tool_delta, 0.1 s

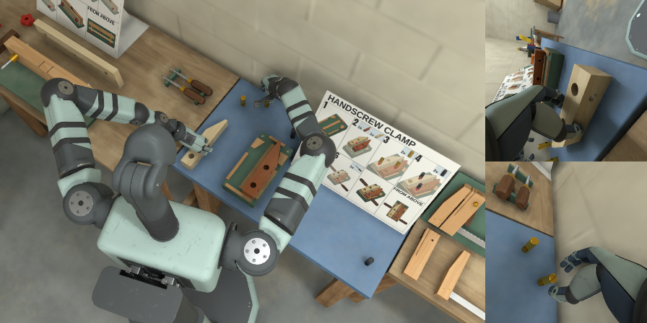R 87 1289 823, 0 100 1, -27 -1 96, 38, tips 13 14 104, 20 64 105, 5 64 105, -8 34 56. L -137 1338 655, 26 89 38, -82 0 57, 35, tips 13 -15 104, 20 -62 105, 5 -62 105, -8 -34 51. Base. Camera 2215, 0 91 41, 100 0 0

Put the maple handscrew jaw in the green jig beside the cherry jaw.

R500500500500500500501t500499501i500500500m500500500r500500500 L495500489500500500485t502477494i499512498m500512497r500500498 B500500500
